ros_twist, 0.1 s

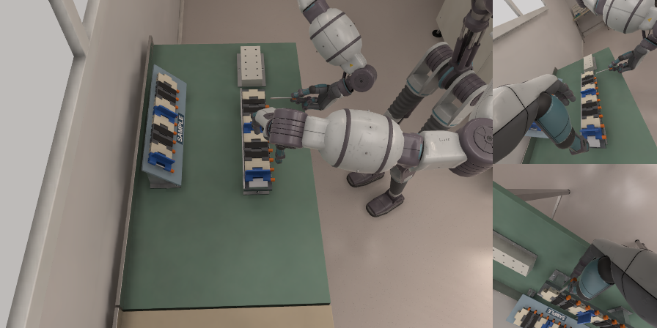R 558 -125 79, 91 -40 -6, -5 2 -100, 0, tips 22 44 153, 26 70 155, 9 56 79. L 801 126 269, 0 0 -100, 3 100 0, 94, tips 21 0 153, 30 -115 155, 6 -115 155. Base. Camera 1166 728 1282, -23 -47 -85, -91 42 1

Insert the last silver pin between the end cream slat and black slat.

right_twist: {linear: {x: 0.036, y: -0.014, z: 0.005}, angular: {x: 0.00, y: 0.00, z: 0.00}}
right_gripper: {position: 0.000}
right_thumb: {thumb_x: 0.000, thumb_y: 0.000, thumb_z: 0.000}
right_index: {index_x: 0.000, index_y: 0.000, index_z: 0.000}
right_middle: {middle_x: 0.000, middle_y: 0.000, middle_z: 0.000}
left_twist: {linear: {x: 0.000, y: 0.000, z: 0.000}, angular: {x: 0.00, y: 0.00, z: 0.00}}
left_gripper: {position: 0.095}
left_thumb: {thumb_x: 0.000, thumb_y: 0.000, thumb_z: 0.000}
left_index: {index_x: 0.000, index_y: 0.000, index_z: 0.000}
left_middle: {middle_x: 0.000, middle_y: 0.000, middle_z: 0.000}
cmd_vel: {linear: {x: 0.000, y: 0.000}, angular: {z: 0.00}}
